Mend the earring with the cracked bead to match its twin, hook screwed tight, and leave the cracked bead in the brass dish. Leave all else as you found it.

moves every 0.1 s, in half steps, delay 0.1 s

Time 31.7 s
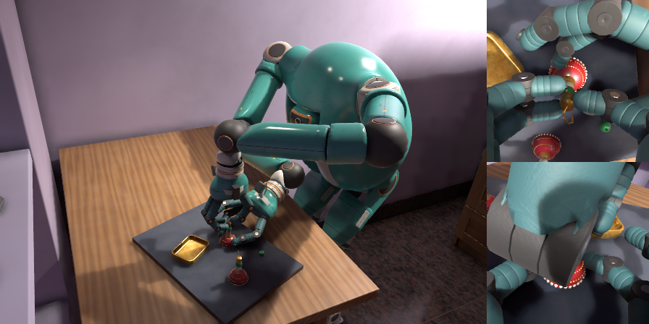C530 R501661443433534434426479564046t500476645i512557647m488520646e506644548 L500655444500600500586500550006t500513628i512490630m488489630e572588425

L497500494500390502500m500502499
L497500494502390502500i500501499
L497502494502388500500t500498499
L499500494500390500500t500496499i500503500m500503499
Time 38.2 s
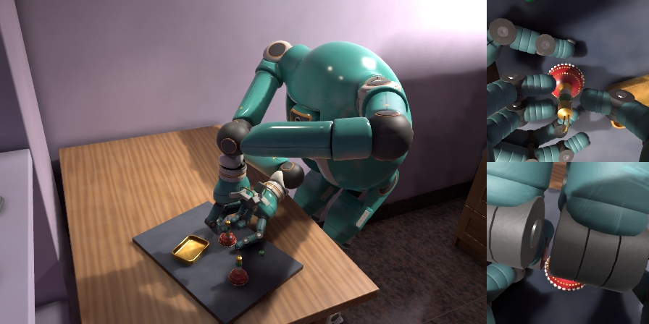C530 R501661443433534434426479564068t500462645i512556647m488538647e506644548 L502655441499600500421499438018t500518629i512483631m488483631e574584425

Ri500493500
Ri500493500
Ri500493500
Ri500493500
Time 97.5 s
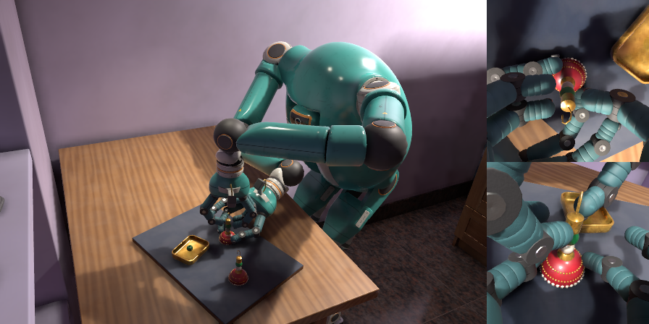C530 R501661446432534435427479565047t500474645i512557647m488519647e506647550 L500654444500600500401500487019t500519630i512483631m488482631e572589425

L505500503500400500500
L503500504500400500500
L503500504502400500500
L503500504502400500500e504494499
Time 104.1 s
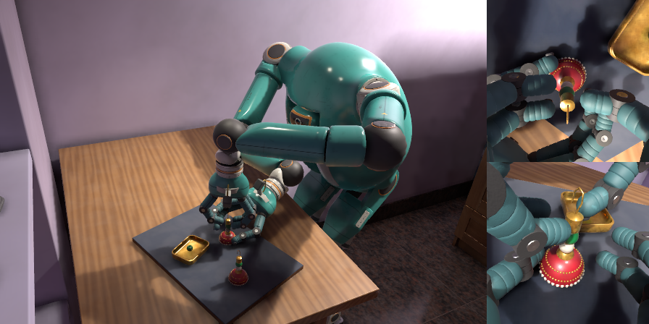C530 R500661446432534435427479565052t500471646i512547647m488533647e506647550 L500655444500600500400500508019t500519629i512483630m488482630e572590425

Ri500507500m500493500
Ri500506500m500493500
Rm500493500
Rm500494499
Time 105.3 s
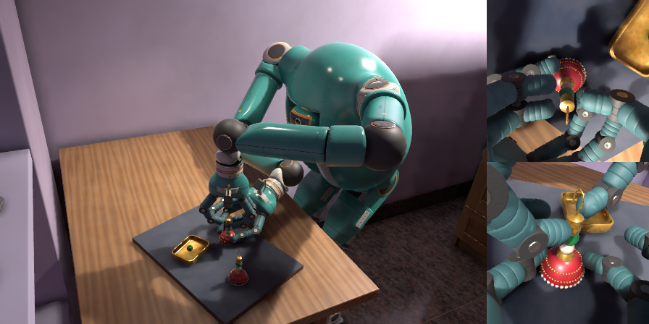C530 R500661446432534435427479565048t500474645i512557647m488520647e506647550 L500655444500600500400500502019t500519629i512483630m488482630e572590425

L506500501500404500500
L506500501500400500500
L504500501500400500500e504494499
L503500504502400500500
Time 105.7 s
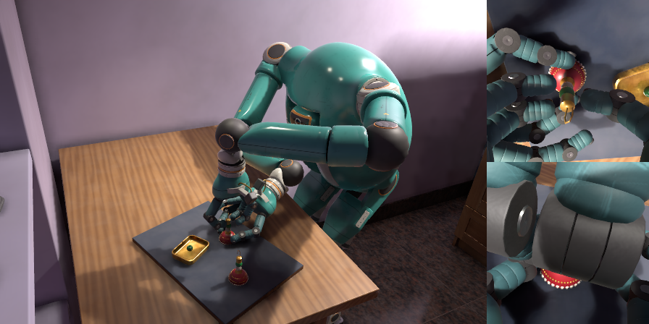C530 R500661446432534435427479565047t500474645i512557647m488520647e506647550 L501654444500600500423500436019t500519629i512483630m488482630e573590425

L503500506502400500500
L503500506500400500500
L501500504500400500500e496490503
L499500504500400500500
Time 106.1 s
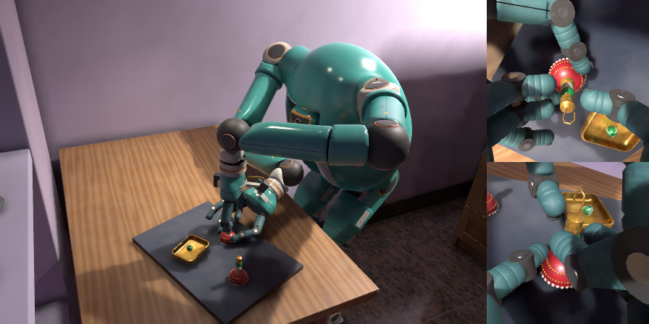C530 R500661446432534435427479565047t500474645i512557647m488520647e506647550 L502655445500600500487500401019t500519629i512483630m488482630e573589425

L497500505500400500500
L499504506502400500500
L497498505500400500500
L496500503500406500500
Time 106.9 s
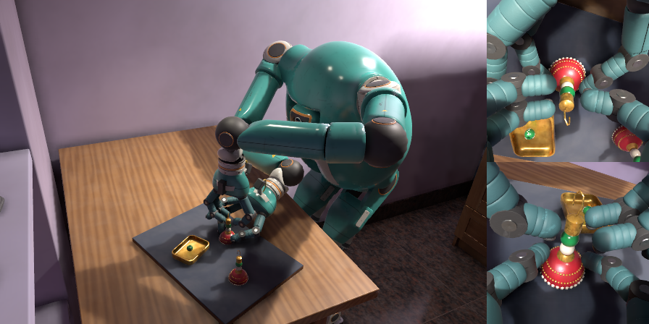C530 R500661446432534435427479565045t500475645i512557647m488519647e506647550 L501655447500600500583500444019t500519629i512483630m488482630e572588425

Lt500494500i500505500m500505500
hold
L498502498i500505500m500505500
L500502498500508500500t500497500i500504500m500505500
L502500498500546500500t500502500i500501500m500501500
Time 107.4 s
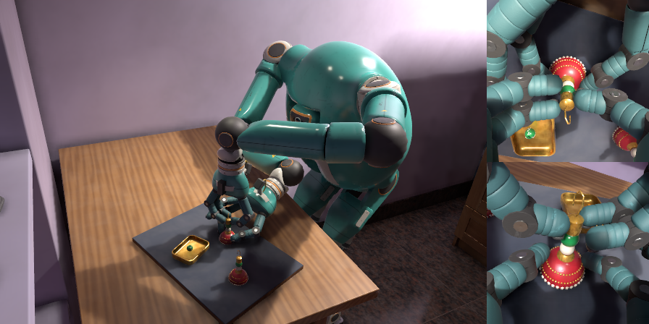C530 R500661446432534435427479565045t500475645i512557647m488519647e506647550 L501655447500600500583500444008t500513629i512488631m488487630e572588425

L503500495500588500500t500500499i500501499m500501499e502494500
L503500495500606500500t500498498i500502498m500502498
L501500496500610500500t500497498m500503498
L501500494500612500500i500502499
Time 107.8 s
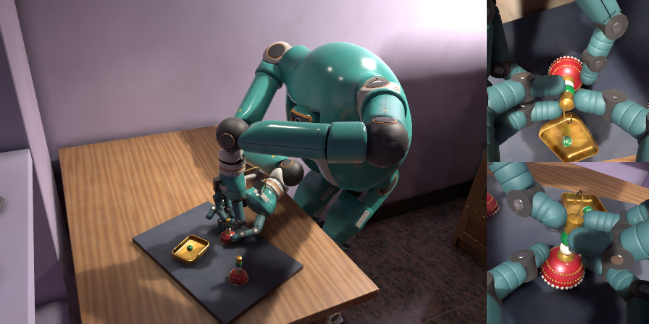C530 R501661446432534435427479565045t500475645i512557647m488519647e506647550 L502655446500600500533500406006t500513628i512490629m488489630e573588425

L501500494500612500500t500497499i500503500m500504499
L499500492500612500500t500497499
L497500492500612500500t500497499i500502500
L497500494498612500500t500497499m500506498e498500500
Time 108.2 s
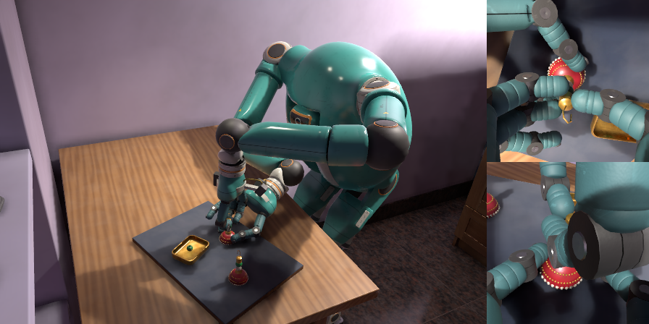C530 R501661446432534435427479565045t500475645i512557647m488519647e506647550 L501655445500600501452501412004t500511628i512493629m488488630e573589425

L497500494498612500500t500497499i500501500
L495500497500610500500t500496499i500501500
Rt500498502m500501500 L493502497500612500500
R498504502m500502500 L494502499500610500500t500497498e496502501
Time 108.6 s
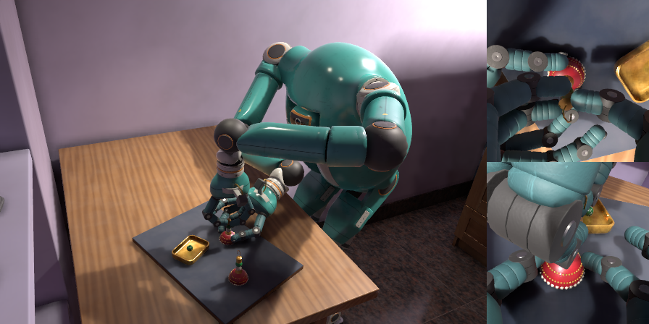C530 R501661446432534435427479565046t500475645i512557647m488519647e506647550 L500654444500600501403501477003t500511629i512494629m488488631e572590425

Rt500498502m500503500 L494502499500610500500t500498499i500499500m500505498
Rm500501499 L494502501500612500500t500499499m500504498
Rt500501500m500499499 L494502501500612502500e494498503
Rt500504498 L496502503500612502500
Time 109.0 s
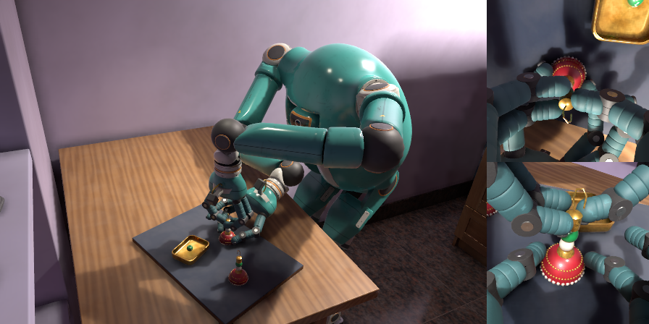C530 R501661446432534435427479565050t500472647i512557647m488521646e505648550 L499655444501600501417500556003t500511629i512494629m488489631e571591425

Rt500503498 L497502505500608500500t500497499m500504498
Rt500503498m500497501 L499504504500570500500m500505498
Rt500503497 Li500501500
Rm500496501
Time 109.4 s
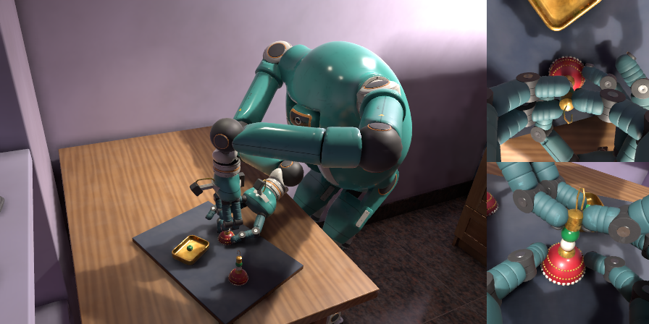C530 R500661446432534435427479565049t500473645i512557647m488521647e506647550 L499655445500600501466499594003t500512629i512493629m488489631e570591426

Rt500504498m500495500 L500500500500500500500m500504498
Rt500502500m500498499 Lt500499499m500502499
Rt500499501m500501499 Lt500501500i500499500m500499500
Rt500498501i500502500m500502499 Lt500502500i500497500m500498500
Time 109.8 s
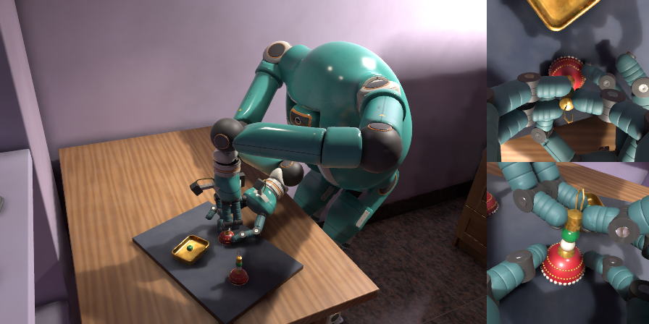C530 R500661446432534435427479565049t500473644i512557647m488521648e506647550 L499655445500600501466500594003t500512629i512494629m488489631e570591426

Rt500497501i500504500m500504500 Lt500503500i500496500m500497500
Rt500496500i500505500m500505500 Lt500504500i500495500m500496500
Rt500496500i500502500 Lt500505500i500492501m500495500
Rt500493500i500498500m500506500 Lt500503500
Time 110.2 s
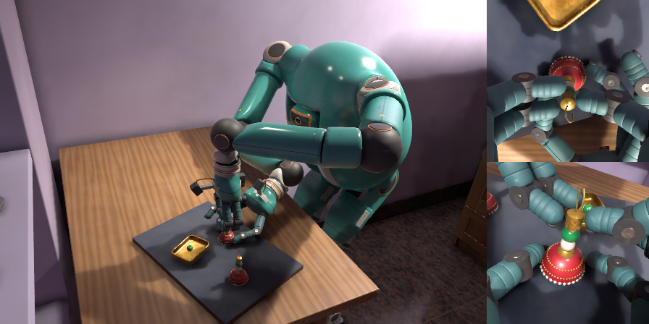C530 R500661446432534435427479565056t500470645i512561647m488525647e506647551 L499655445500600501466500594011t500516629i512490629m488485631e571591426

Rt500492500i500495499m500512499 Li500495501m500498500
Ri500494500
Ri500494500
Ri500494500
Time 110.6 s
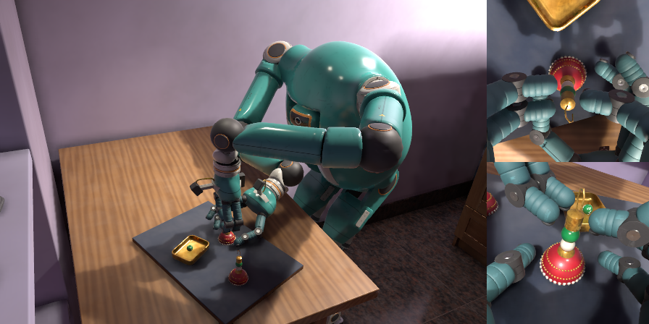C530 R500661446432534435427479565067t500462645i512556647m488536647e506647551 L499655445500600501466499594018t500518629i512484630m488483631e571591426

Ri500493500
Ri500493500
Ri500493500
Ri500493500
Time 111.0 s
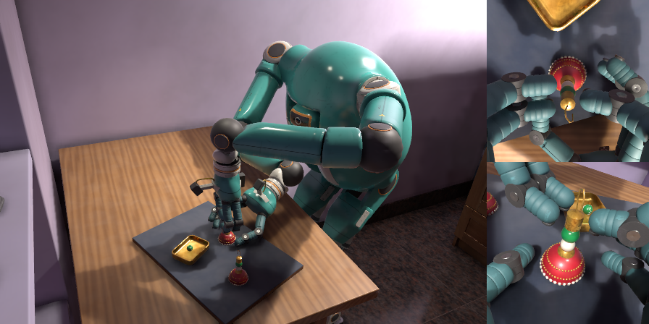C530 R500661446432534435427479565064t500461645i512548647m488538647e506647551 L499655445500600501466499594018t500518629i512484630m488483631e571591426

Ri500493500
Ri500493500
hold
hold
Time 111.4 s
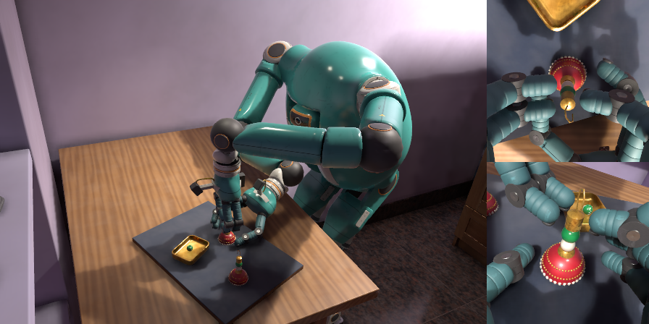C530 R500661446432534435427479565060t500461645i512540647m488538647e506647550 L499655445500600501466499594018t500518629i512484630m488483631e571591426

hold
R498500498
hold
R498500500
hold
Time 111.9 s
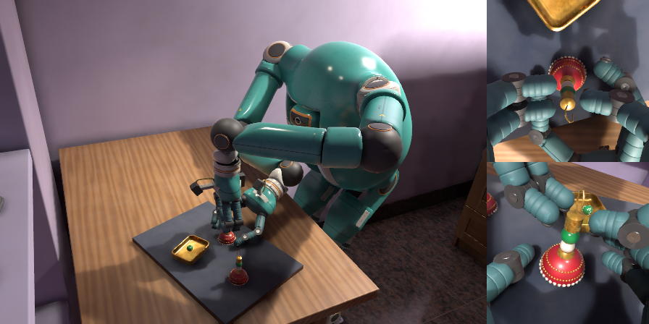C530 R500661446432534435427479565060t500461645i512538647m488538647e506647550 L499655445500600501466499594018t500518629i512484630m488483631e571591426

hold
Rt500503500i500505500m500496500
Rt500508500i500509500m500494500
Ri500509500
Rt500508501i500509500m500495501
Rt500507500i500509499m500495500
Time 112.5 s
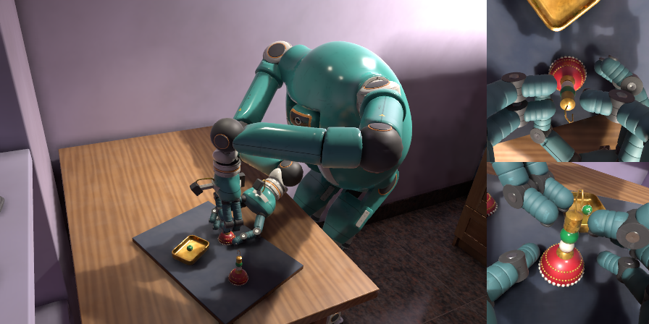C530 R500661446432534435427479565055t500467645i512545647m488533647e506647551 L499655445500600501466499594018t500518629i512484630m488483631e571591426

Ri500508499m500494500
Ri500506500m500494500
Rm500494500
Ri500503500m500494500
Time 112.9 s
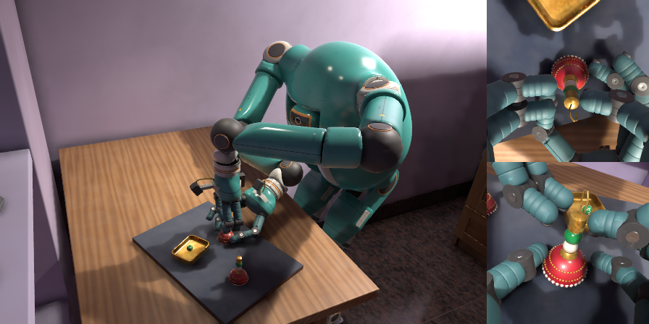C530 R500661446432534435427479565050t500474645i512554646m488527647e506647551 L499655445500600501466499594018t500518629i512484630m488483631e571591426

Ri500502500m500494500
hold
Rm500493499
Rt500501500m500492498
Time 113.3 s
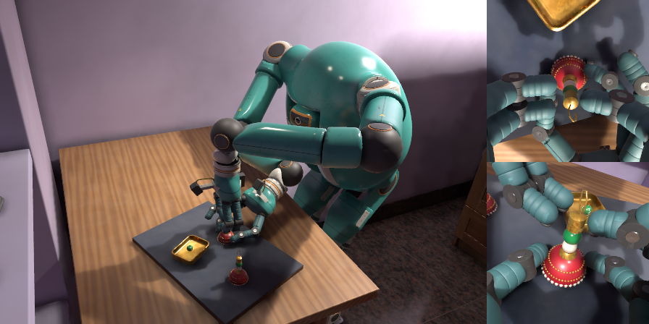C530 R500661446432534435427479565049t500474645i512557646m488522647e506647551 L499655445500600501466499594018t500518629i512484630m488483631e571591426

Rt500502500m500491497
Rt500504500 L500500500500494500500
Rt500505500 L500500498500458500500
Rt500507499 L502500498500420500500
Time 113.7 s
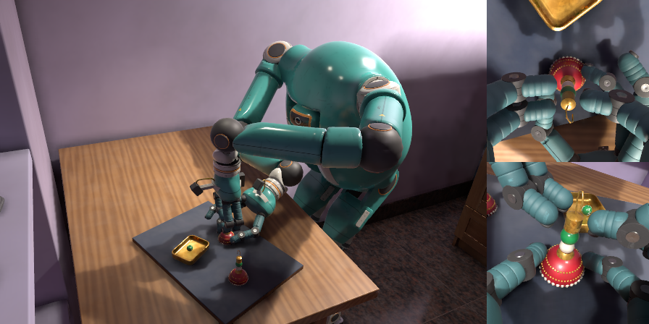C530 R500661446432534435427479565048t500473646i512557646m488519647e506647551 L499655445500600501460500592018t500518629i512484630m488483631e571591426

L503500495500404500500
L503500495500400500500
L504500497502398500500
L504500499502400500500e504492499
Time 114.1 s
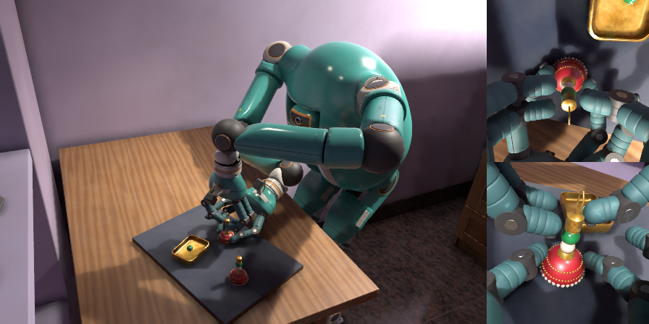C530 R500661446432534435427479565048t500474646i512557646m488520647e506647551 L499655444500600500410500543018t500518629i512484630m488483631e571591425

L506500499500400500500
L506500499500400500500
L506500501500400498500
L504500501502400498500
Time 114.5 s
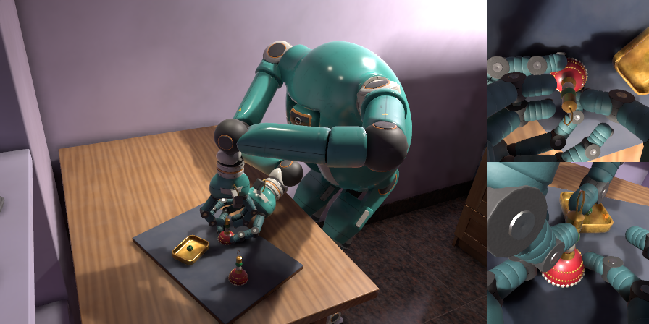C530 R500661446432534435427479565048t500474646i512557646m488520647e506647551 L500655444500600501405500470018t500518629i512483630m488483631e572590425

L503500504500400500500e504494499
L505500503500398500500
L503500504500398500500
L501500504502400500500
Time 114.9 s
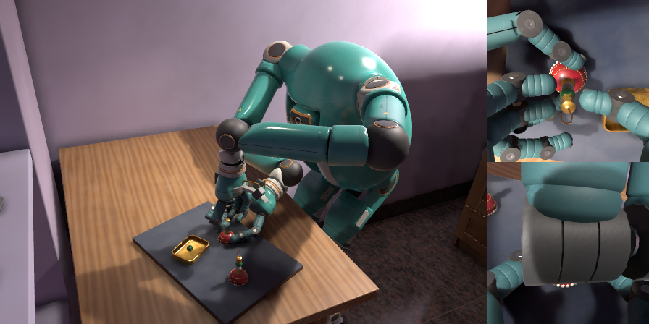C530 R500661446432534435427479565048t500474646i512557646m488520647e506647551 L501655445500600500451500413018t500518629i512483630m488483631e573589425

L501500506502400500500e500494500
L501500506500400500500
L499500506500400498500
L497498505500400500500
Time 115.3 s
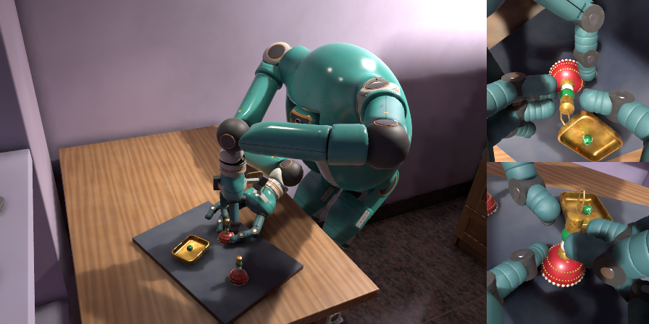C530 R500661446432534435427479565048t500474646i512557646m488520647e505648550 L502655446500600500523500403018t500518629i512483630m488483631e573589425

L497502505502398500500
L496500503502406500500e496492503
L498500502500442500500
L498500500500480500500
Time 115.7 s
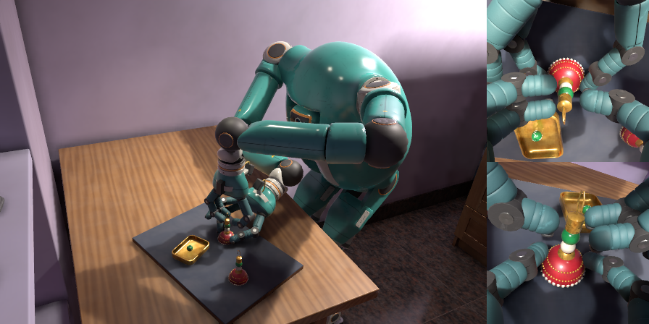C530 R500661446432534435427479565047t500475646i512557646m488520646e505647550 L501654447500600501581500441018t500518629i512483630m488483631e572588425

hold
L500500500500500500500
R500502500
hold
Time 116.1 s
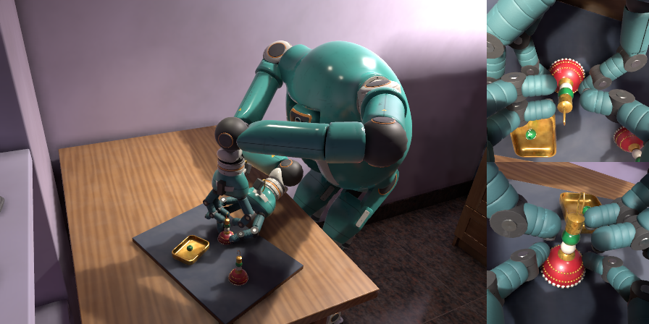C530 R500661446432534435427479565046t500475646i512557646m488519646e506647551 L501655447500600501583500444018t500518629i512483630m488483631e572588425

L500498498t500495501i500503501m500504500
L498500498t500494501i500504501m500505500
L496500499i500505500m500505500
Lt500499500i500502500m500502500
L500500498500508500500t500499498i500502499m500502499
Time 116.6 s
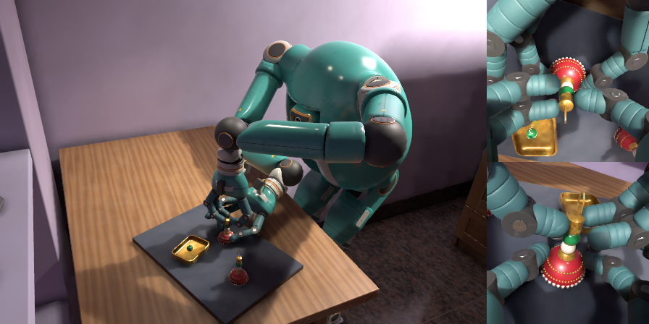C530 R500661446432534435427479565046t500475646i512557646m488519646e506647551 L500655447500600501583500444009t500513630i512487631m488487631e572588426

L502500498500546500500t500497497i500503498m500503498
L503500495500586500500t500495497i500504498m500505498
L503500493500606500500t500496498m500504498
L503500493500610500500m500505498
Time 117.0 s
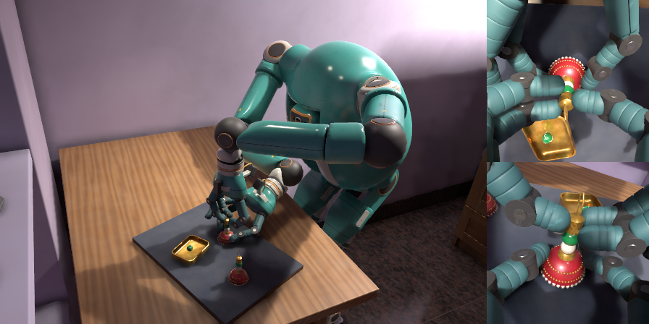C530 R500661446432534435427479565046t500475646i512557646m488519646e506647551 L501655446500600501560500420005t500511628i512490629m488488630e572588425

L501500494500612500500i500502500
L499500494498612500500e502498500
L499500494498612502500t500497499m500506498
L497500494500612502500
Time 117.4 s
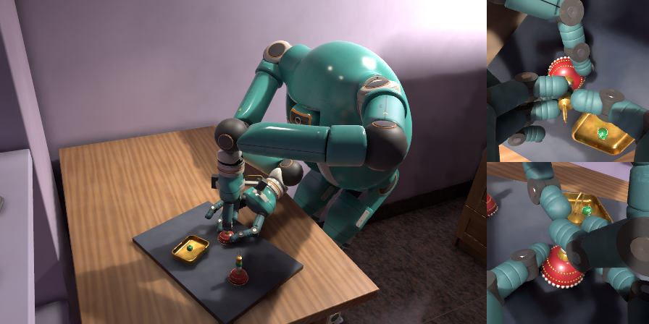C530 R500661446432534435427479565046t500475646i512557646m488519646e506646551 L501655445500600501481501402004t500511628i512492629m488488631e572589425

L497500494500612500500t500496498m500506497
L495500495498610500500t500496498i500501500m500507497
L495502495498610500500e498500500
L495502497500610500500t500497499m500506497
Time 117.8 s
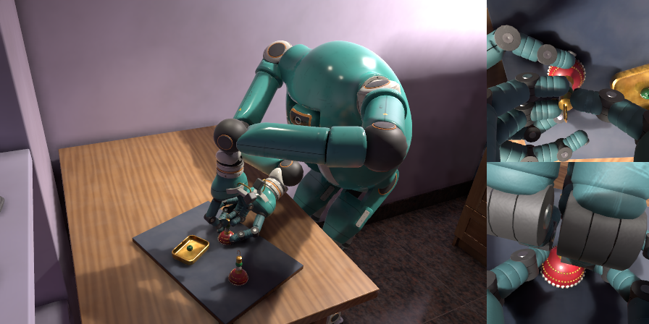C530 R500661446432534435427479565046t500475646i512557646m488519646e506646551 L500654444500600501414500448003t500511629i512493629m488488631e572590425

L494500499500612500500
L494500499500612500500t500498499i500499500
L494500501500610502500m500505498
L494500503500610502500i500499501e494496503
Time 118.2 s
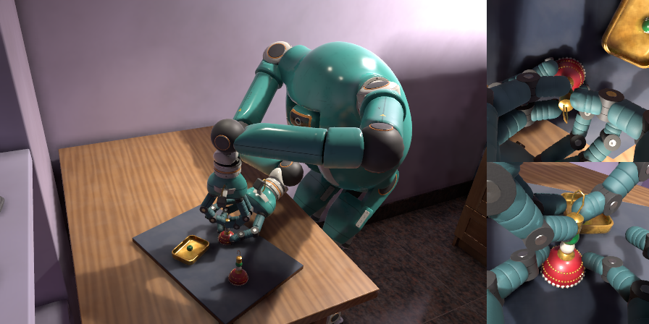C530 R500661446432534435427479565046t500475646i512557646m488519646e506647550 L499655444501600501404500529003t500511629i512494629m488488631e571591425

L494500503498612500500t500498499i500499501m500504498
L497502505498612500500
L499502506500612500500
L499500504500612502500
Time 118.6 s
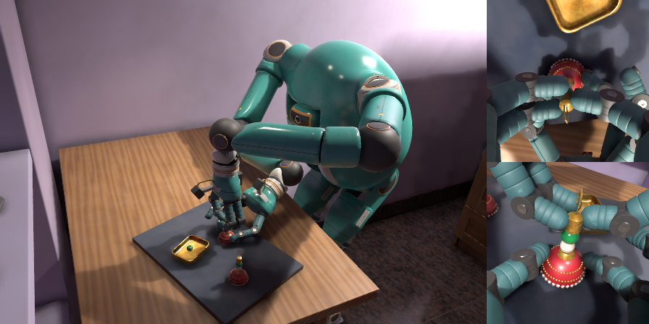C530 R500661446432534435427479565046t500475646i512557646m488519646e506646551 L498655445500600500457500590004t500511629i512492630m488489631e570591426

L499500504500610500500
L501500504500610500500
L503502504500612500500
L503500504500612500500e500494500
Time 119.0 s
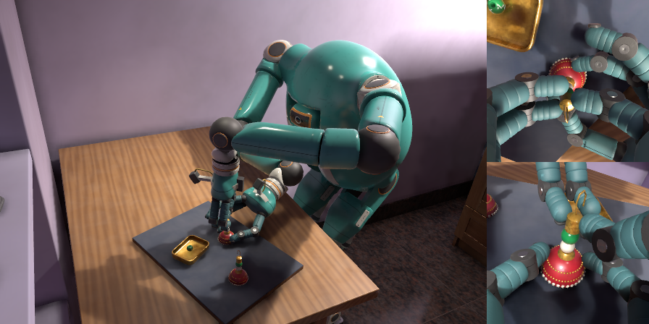C530 R500661446432534435427479565046t500475646i512557646m488519646e506646551 L498655446500600500537499593004t500511629i512492630m488489631e570592426

L503500504500610500500
L504500501500610500500
L506500501500610500500
L504500499500604500500
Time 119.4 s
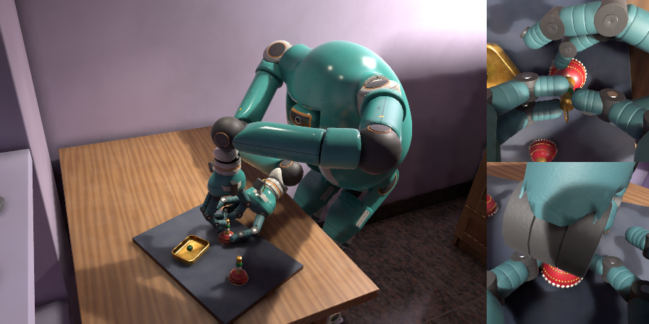C530 R500661446432534435427479565046t500475646i512557646m488519646e506646551 L499655447500600500594500535004t500511629i512492630m488489631e570592426

L502500500500566500500
hold
Lt500498499i500499500
hold
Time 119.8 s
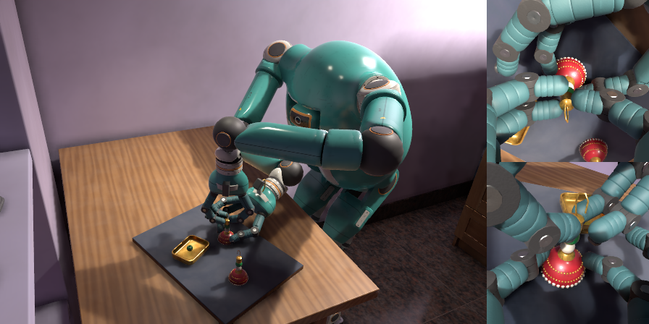C530 R500661446432534435427479565046t500475646i512557646m488519646e506646551 L500655447500600500599500485004t500511629i512492630m488489631e571593425

Lt500499500m500503499
Lm500501500
Lt500501500m500499500
Lt500502500i500498500m500498500
Lt500504500i500497500m500496500
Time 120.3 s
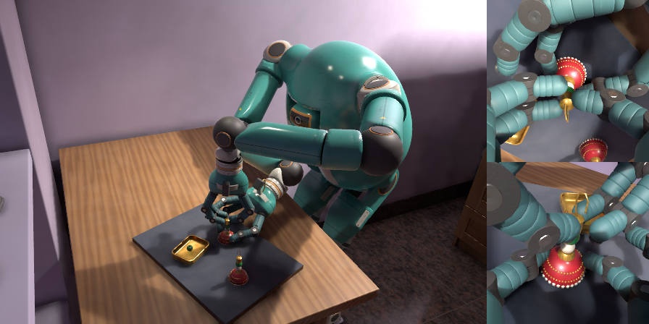C530 R500661446432534435427479565046t500475646i512557646m488519646e506646551 L500654447500600500599500486005t500512630i512491630m488488631e571593425

Lt500505500i500495500m500495500
Lt500505500i500493501
Lt500503500
Lm500499500
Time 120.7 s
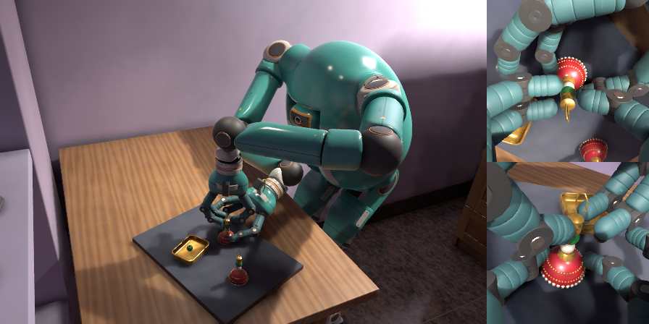C530 R500661446432534435427479565046t500475646i512557646m488519646e506646551 L500655447500600500599500486015t500517630i512487630m488484631e571593425

Lm500500499
L500500498500494500500
L498500498500454500500
L496500499500412500500e498496500
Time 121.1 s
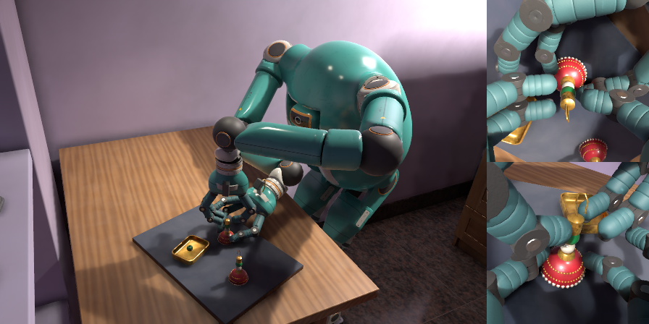C530 R500661446432534435427479565046t500475646i512557646m488519646e506646551 L500655447500600500599500488018t500519630i512483631m488483631e571593425

L494502499500394500500
L493500497500390500500
L495498497502390500500
L497500496502390500500e500496500
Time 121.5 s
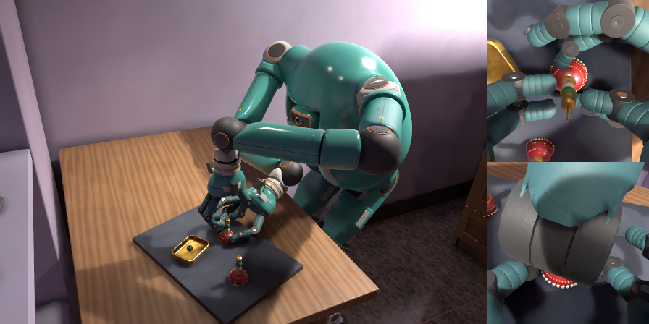C530 R500661446432534435427479565046t500475646i512557646m488519646e506647550 L499655446500600500582500557018t500519630i512483631m488483631e570592426

L497502496500390500500
L497500494500388500500
L499500494500390500500
L501502494500390500500e502494500
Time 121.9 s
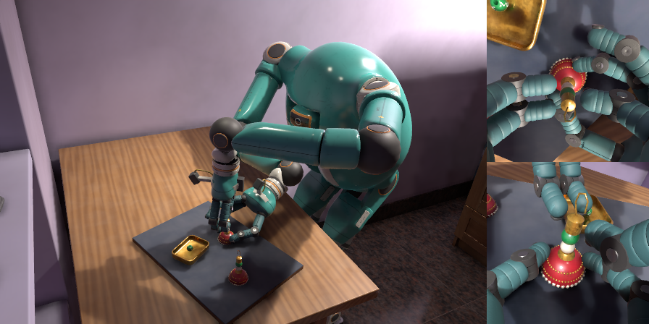C530 R500661446432534435427479565046t500475646i512557646m488519646e505647550 L498654446500600501514499599018t500519630i512483631m488483631e570592426

L501500494500390500500
L501500494502390500500
L503500495502388500500
L506500497500390498500e506494499
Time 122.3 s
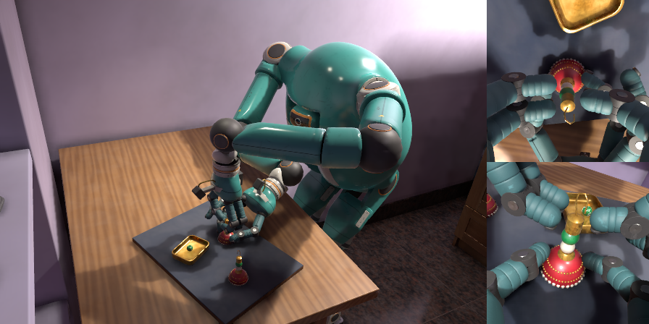C530 R500661446432534435427479565046t500475646i512557646m488519646e505647550 L498655444500600501436499577018t500519630i512483631m488483631e570591426

L506500497500390498500
L504500497500390500500
L506502499500388500500
L506500501500390500500e506492499
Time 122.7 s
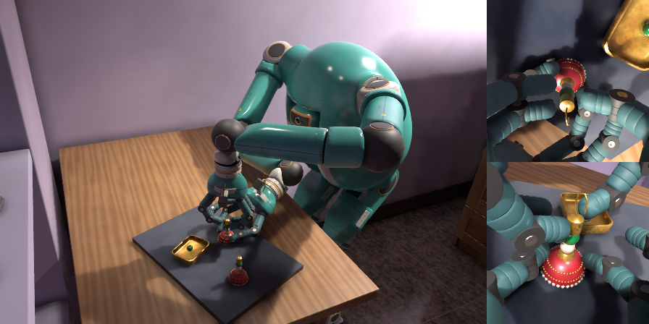C530 R500661446432534435427479565046t500475646i512557646m488519646e506647550 L499655444500600500400500505018t500519630i512483631m488483631e571591425

L504502501502390500500
L505500503502390500500
L505502503500390500500
L503500504500388500500e502494500
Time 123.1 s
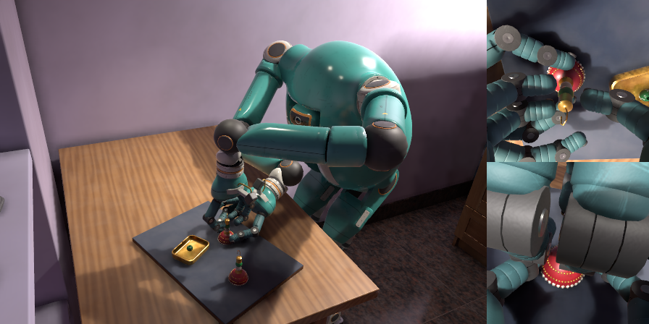C530 R500661446432534435427479565046t500475646i512557646m488519646e506646551 L500655444500600501428501430018t500519630i512483631m488483631e573590425

L501500506502388500500
L501498506502390498500
L499500506502390498500
L497500507500390500500e494490503
